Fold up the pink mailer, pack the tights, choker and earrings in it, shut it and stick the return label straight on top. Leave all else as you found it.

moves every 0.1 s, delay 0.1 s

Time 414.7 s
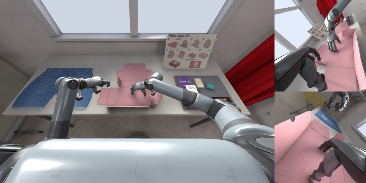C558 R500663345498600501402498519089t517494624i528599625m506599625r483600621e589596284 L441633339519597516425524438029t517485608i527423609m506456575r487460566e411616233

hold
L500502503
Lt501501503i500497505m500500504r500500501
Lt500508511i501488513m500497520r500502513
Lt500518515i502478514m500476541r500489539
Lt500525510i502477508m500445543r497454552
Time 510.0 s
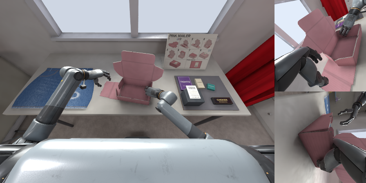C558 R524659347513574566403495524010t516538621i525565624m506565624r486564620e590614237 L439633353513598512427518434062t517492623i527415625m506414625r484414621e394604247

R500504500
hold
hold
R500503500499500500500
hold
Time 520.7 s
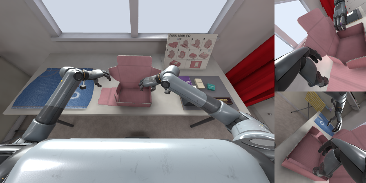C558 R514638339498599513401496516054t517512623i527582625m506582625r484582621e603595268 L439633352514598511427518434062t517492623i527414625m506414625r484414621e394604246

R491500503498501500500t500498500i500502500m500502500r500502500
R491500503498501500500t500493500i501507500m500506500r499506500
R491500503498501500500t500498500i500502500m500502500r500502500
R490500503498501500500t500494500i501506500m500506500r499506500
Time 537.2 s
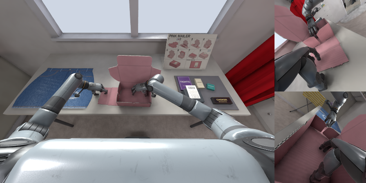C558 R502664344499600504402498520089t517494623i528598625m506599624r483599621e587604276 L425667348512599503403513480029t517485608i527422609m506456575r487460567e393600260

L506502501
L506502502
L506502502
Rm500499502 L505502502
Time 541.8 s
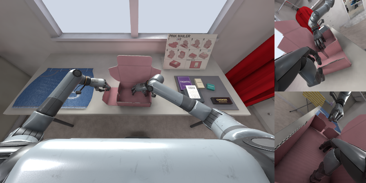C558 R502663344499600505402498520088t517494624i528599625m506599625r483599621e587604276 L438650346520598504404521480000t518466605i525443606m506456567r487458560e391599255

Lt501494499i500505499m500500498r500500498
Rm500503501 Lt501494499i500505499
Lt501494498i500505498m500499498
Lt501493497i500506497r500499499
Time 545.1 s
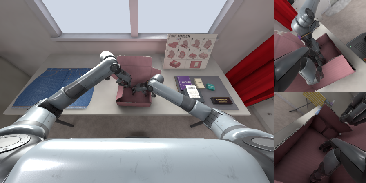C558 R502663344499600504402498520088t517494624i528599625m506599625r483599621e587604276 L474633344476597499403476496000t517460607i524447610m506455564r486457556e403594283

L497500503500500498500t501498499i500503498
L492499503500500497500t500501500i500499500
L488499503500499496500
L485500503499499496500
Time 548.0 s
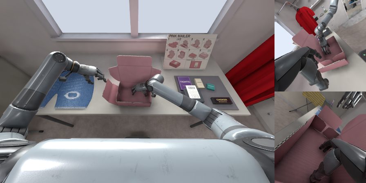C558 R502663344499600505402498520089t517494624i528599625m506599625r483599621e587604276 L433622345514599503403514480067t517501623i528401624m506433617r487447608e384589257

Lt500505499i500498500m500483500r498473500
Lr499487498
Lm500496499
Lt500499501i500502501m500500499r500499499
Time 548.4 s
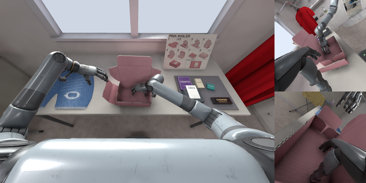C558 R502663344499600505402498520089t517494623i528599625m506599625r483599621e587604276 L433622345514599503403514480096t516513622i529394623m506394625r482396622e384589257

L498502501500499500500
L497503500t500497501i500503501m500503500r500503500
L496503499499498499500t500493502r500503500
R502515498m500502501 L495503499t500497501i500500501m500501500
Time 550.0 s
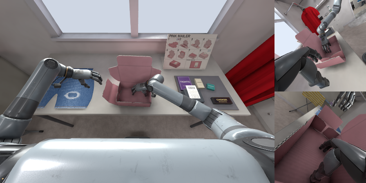C558 R502663344499600504402498520088t517494624i528599625m506599625r483599621e587604276 L426624341519598506406520471070t517496624i527411625m506410624r484411621e383591247

L497510500501498498500t500496500i500504500m500505500
Rt500508501i500499500m500501501 L497512500501498498500t500496500i500505500m500505500r500505500
L499517501500497497500t500496500m500504500
L501523501501497496500t500496500i500505500m500505500r500505500
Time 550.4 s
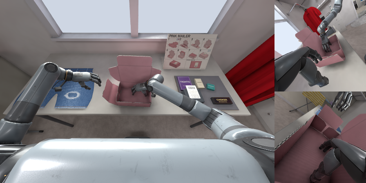C558 R502664344500600504402499521088t517495624i528599625m506600624r483599621e587604276 L425628340522597508408523469059t517492624i527416625m506416624r484416621e384592244

Rm500501502 L502526501501497496500t500496500m500504500
L502528502501497496500t500496500i500505500m500505500r500505500
L504530502502498496500t500496500m500504500
Rt500507501 L507532502502499495500t500496500i500505500m500505500r500505500
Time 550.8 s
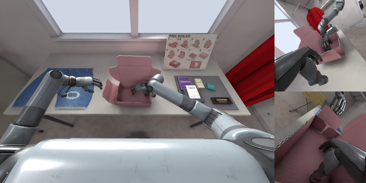C558 R502663344499600504402498520088t517494624i528599625m506600624r483599621e587604276 L426638340527596510411529465049t517487624i526422625m506421625r485421621e387597242

L509532502502499495500t500496500
Rt500508502m500500501 L509531502502499496500t500496500i500504500m500503500r500504500
L508527502501500497500t500496500m500502500
L506520502501500497500i500502500
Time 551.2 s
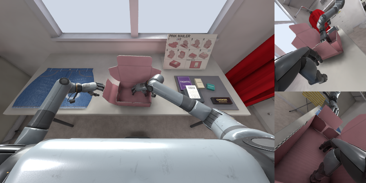C558 R502663344499600505402498520088t517494623i528599625m506599625r483599621e587604276 L430652340534593514414537465040t517482624i526427625m506426624r485426621e393603241

L503511502t499500500
Lt499499500i500499500
Rt500508501 Lt500498500i500499500
Rt500507501
hold
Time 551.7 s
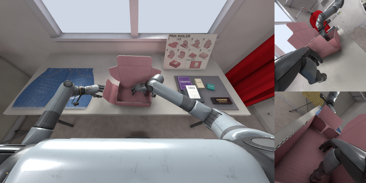C558 R502663344499600505402498520088t517494624i528598625m506599625r483599621e587604276 L432657340537592515415540465035t517479624i526427625m506428624r485428621e395605241

hold
hold
Rt500507501 L500500501
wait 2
L505501503500501500500t500498500i500501500m500501500r500501500
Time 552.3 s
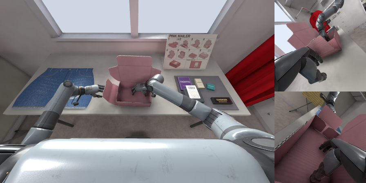C558 R502663344499600505402498520088t517494623i528598625m506599625r483599621e587604276 L432656340537592515415539465035t517479624i526427625m506428624r485428621e395605241

L512501503500502499500t500496499i500502500r500505500
L516501503500502498500t501488498i499507499m500503500
Rm500501501 L518500503500503498500t500496500i500505500m500504500
L519500503500503498500t500498500i500504500m500505500r500503500
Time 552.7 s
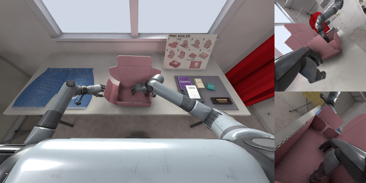C558 R502663344499600504402498520088t517494623i528598625m506599624r483599621e587604276 L437656340539591514415541468024t517471623i525432624m506430624r486432621e396606242

L519500502500503498500t499500501i500504500m500505500r500505500
L519499503501504497500t499498500i500505500m500505500
L520498503501505496500t500497500m500505500r500505500
L520495503501506496500t500496500i500504500m500504500
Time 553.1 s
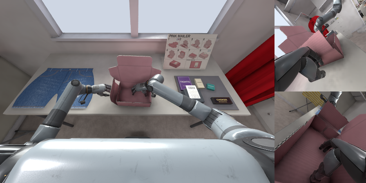C558 R502663344499600505402498520088t517494623i528598625m506599624r483599621e587604276 L446655341543589513415545473017t517470623i525437625m506437624r486437621e398608244

L518492503501506495500i500502500m500501500r500503500
L514487503502505493500t501489497i499506498m500502499
L509485504502505491500t501487496i499508498m500503499
L505483504502504488500t502486495i499508497m500504499
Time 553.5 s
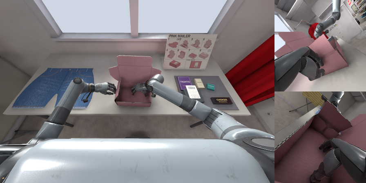C558 R502663344499600504402498520088t517494623i528598625m506599624r483599621e587604276 L453650341552585512417553482004t517463622i524442624m506441623r486440621e401609247

L502482505502503487500t499507503i500495502m500497502r500499500
Rt501508502 L502481504501503490500t499510503m500495502
L505482503501503494500t499512503i501492502m500494501r500496500
L506487503500503497500i501493501m500496500
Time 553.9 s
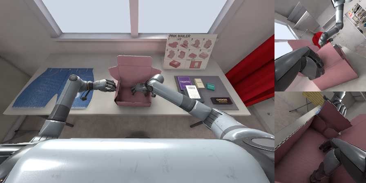C558 R502663344499600505402498520088t517494624i528598625m506599624r483599621e587604276 L455641342565575511426566487008t517465623i525441624m506439625r486439621e403610250

L506494502500503499500t500503500m500499500r500498500
L506498502500503500500t500504500i501492500m500496500r500496500
L505501502t500502500i501495500m500498500r500498500
Rt500507501 L504502502499502500500t500506500i501491500m500495500r500495500
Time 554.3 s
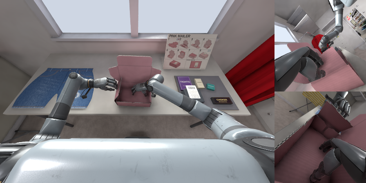C558 R502663344499600505402498520088t517495624i528598625m506599624r483599621e587604276 L458638342567574508427567491019t516471624i525434625m506435625r486435621e403610252

L505502502t500503500i501494500m500498500r500498500
L505502503500502501500t500506500i501491500m500494500r499494500
Rt500507501 L505503503500502502500t500503500i500495500m500497500r500497500e497497505
L505504503499502503500t500506500i501492500m500494500r499494500
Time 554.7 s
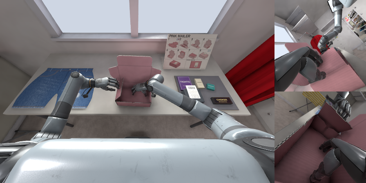C558 R502663344499600504402498520088t517494624i528598625m506599624r483599621e587604276 L460638342566575506426567493031t516476624i526426624m506430625r485430621e403610254

L506504502499502505500t500503500i500496500m500497500r500497500
L507505503499502507500t500506500i501493500m500494500r499494500
Rt500507501 L508506503500503510500t500503500i500497500m500497500r500497500
L508508503501502513500t500506500i501495500m500495500r500495500
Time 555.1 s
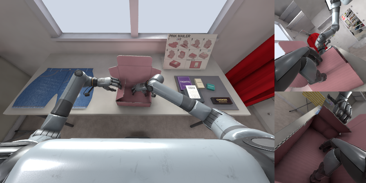C558 R502663344499600505402498520088t517494623i528598625m506599624r483599621e587604276 L462640342560580504420560495042t516481624i527420624m506425625r485424621e402608256

L508509503502500515500t500503500i500497500m500497500r500497500
L508510503504498516500t501503500m500497500r500497500
Rm500501502 L507511503506497517500t501500500i500503500m500499500r500501500
L506512503508497516500i500505500r500501500
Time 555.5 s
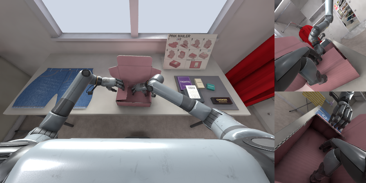C558 R502663344499600505402498520088t517494623i528598625m506599624r483599621e587604276 L465644343540591508408540497049t517485624i527417624m506422624r485421621e400607257

R502516498 L504513504510497515500t500498500i500502500m500502500r500503500
L503513504512497514500t500499500i500501500m500499500
Rt500508502 L502513504513497513500t500494499i500503500m500501500r500504500
R502516498m500501501 L500512504513498511500t500493499i500504500
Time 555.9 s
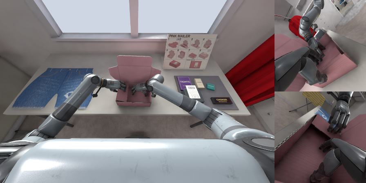C558 R502663344499600505402498520088t517494623i528598625m506599625r483599621e587604276 L466648344518595525402519497046t517484624i527419624m506422624r485424621e398606254

L499512503513499510500
L499511503513499508500t500496500i500504500m500502500r500502500
L498511503513500507500t500497500i500504500m500502500r500502500
Rt501508501 L498510504512500505500m500502500r500502500
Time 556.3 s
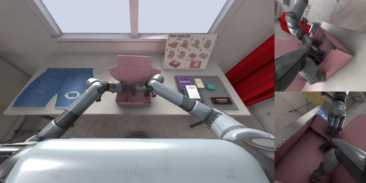C558 R502663344499600505402498520088t517495624i528598625m506599625r483599621e587604276 L465652345505590544400507498038t517477623i526423624m506424624r485427621e398607249

Rm500501500 L498509503510500503500t500497500i500503500m500503500r500502500
L497508503509500503500t500497500i500503500r500502500
L497507504508500502500t500497500m500502500r500502500
Rm500500501 L497506504507500501500t500497500i500504500m500502500r500503500
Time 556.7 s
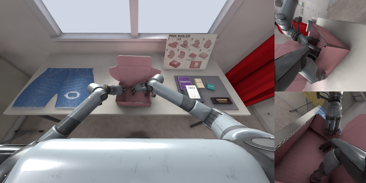C558 R502663344499600504402499520088t517494623i528598625m506600624r483599621e587604276 L464655346501582558400502499032t517474623i526425624m506427624r485429621e399608243

L497505503505500500500m500502500
L497505503504499499500t500498500i500504500m500502500r500502500
Ri500501500 L497505503503498499500t500498499i500504499m500502500r500502500
L496505503502498499500t500497499i500505499m500502500r500502500
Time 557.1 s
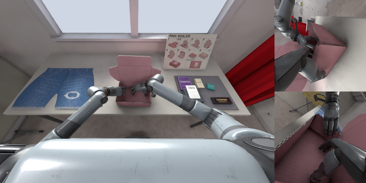C558 R502664344500600504402499520088t517494623i528599625m506600624r483599621e587604276 L463656347501577564400503498028t517472623i526426625m506429624r486432621e399609240

L496505504502499499500t500496499i500506499m500502500
L496505504502499499500t500496500m500502500
Rt501508502 Lt500496499i499506499m500503499
Rt501509502m500499502 L496504504500499500500t500496499i499507499
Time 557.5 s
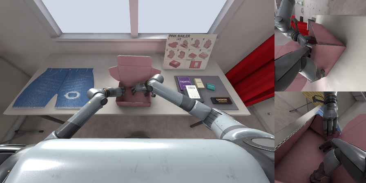C558 R502664344500600505402499520088t517495624i528599625m506600624r483599621e587604276 L463656347502575567400505497023t517468622i526427624m506430624r486433621e399609238

Lt501496499
Ri500499500 Lt501496499i499508499m500503499
Rt501508501 Lt501494498i499509499m500505499r500502500
Lt501493498i499510499
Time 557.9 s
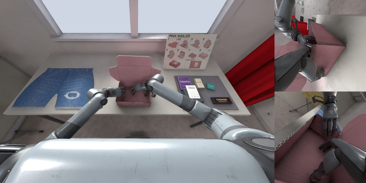C558 R501663344499600505402498520088t517495624i528599625m506600625r483599621e587604276 L463656347502575567400505497021t517466622i526428624m506430624r486433621e399609238

Rt501507501m500498501 Lt501492498m500505499r500503499
Lt501491498i499510498m500505499r500503499
Lt502490497i499511498m500506499r500503499
Lt502488496i499512497
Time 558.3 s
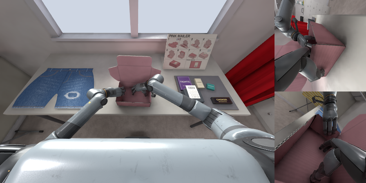C558 R501663344499600505402498520088t517495624i528598625m506600625r483599621e587604276 L463657347502575567400505497019t517465622i526429624m506431624r486435621e399609238

L497504504t502487496i499513497m500507498
L497509504t502486495i499513497m500507498r500503499
L497514504m500507498
Rt501508502 L497518504t503488496
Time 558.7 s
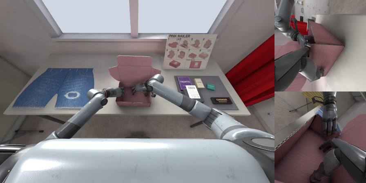C558 R502664344499600505402498520088t517495624i528598625m506600625r483599621e587604276 L463657347502574567400505497014t516464621i525433624m506433624r486435621e399609238

L498520503i499508498
Ri500501500 L498520503t504489497r500503499
R502517498 L498520502t503489497i500506499m500504500r500501500
L498521502
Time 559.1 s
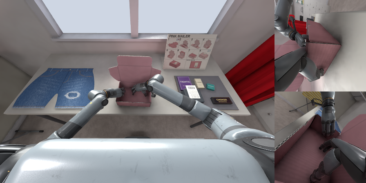C558 R502664345499600505402498521088t517495624i528599625m506600625r483599621e587604277 L462660348501574567400505496009t515463621i525439623m506437623r486436620e400609239

Rt501507501 L498522502t504488496
Lt504487496i500504499m500503499r500501500
Rt501506501m500497501 Lm500503499
Lr500501500
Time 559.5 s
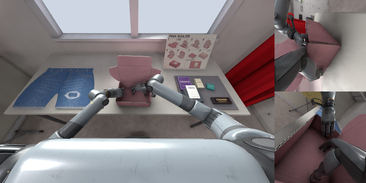C558 R501664345499600505402498521088t516495624i528599625m506600625r483599621e587604277 L462661348499576565400504495005t514462621i525442622m506439623r486437620e401610240

Rt501506501 L498519502502502499500i500503499
Rt501505501 L498520502r500501500
hold
Lr500502500
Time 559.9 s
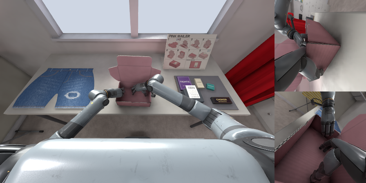C558 R501664345499600505402498521088t516495624i528599625m506600625r483599621e587604277 L462661348499576566400504494005t514462621i525442622m506439623r486437620e401610239

hold
hold
Rt501504501 L498510502r500502499
L498501502
Rt502504501m500497501 L499498503503503499500t505487496i500504499m500504499
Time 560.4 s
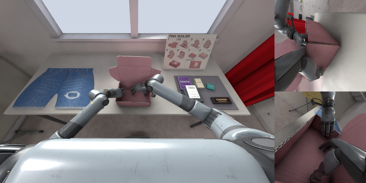C558 R501663345499600505402498521088t516495624i528599625m506599624r483599621e587604277 L462661348499576565400503494005t514462621i525442623m506439623r486437621e401610239

L499497503504503498500t504489497m500503499
R504516498 L499496503t502493498i500502500m500502499r500501500
Rt501505501 L499495503t501496499i500501500m500501500
L499493503502502499500t500498500i500501500m500501500r500501500
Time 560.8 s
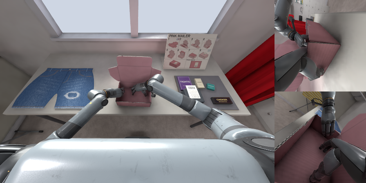C558 R501663344499600505402498520089t517493624i528599625m506598624r483599621e587604276 L462660347501575567400504497006t516462622i525441623m506439624r486437621e400609238

L500492502501502499500t499500500i500501500m500501500r500500499
Ri500499500m500499502 L500487501495502498500t499501499i500500499m500500499r500499499
L499482499489502498500t499499499i500502499m500501499r500501500
Rt500506501 L499479497484502499500t500500499i500501499m500500499r500501500
